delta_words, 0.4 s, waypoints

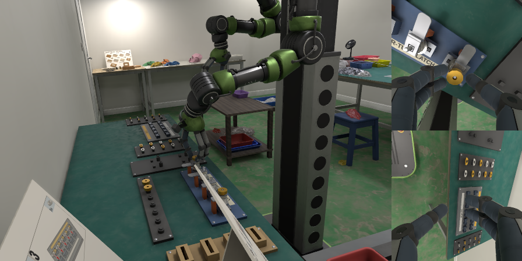R 52 201 1297, -42 88 -22, -78 -48 -40, 26, tips 0 -22 145, 12 21 147, -12 21 147. L -25 379 889, 3 100 -1, -70 3 71, 27, tips 0 22 145, 12 -21 146, -12 -22 147. Base. Camera 450, -2 31 95, 100 6 0

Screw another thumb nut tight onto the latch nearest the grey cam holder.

R right 0 close 1t500501500i500500500m500500500 L right 0 ccw 47 tipleft 1 close 1t500499500i500500501m500500500 B500500500
